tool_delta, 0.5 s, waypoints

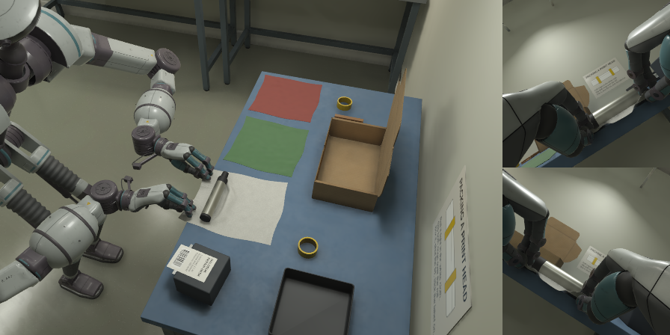R -209 1080 812, 78 62 -12, 61 -79 -10, 0, tips 31 58 149, 30 75 156, 5 69 155. L -163 1080 959, 71 62 -32, -57 78 25, 0, tips 25 -57 150, 30 -74 156, 6 -69 155. Base. Camera 1939, 0 74 68, 100 0 0

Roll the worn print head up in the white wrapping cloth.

R497526493513502501500t501508497i500494498m500500500 L496475491487502499500t502492497i500506498m500500500 B500500500
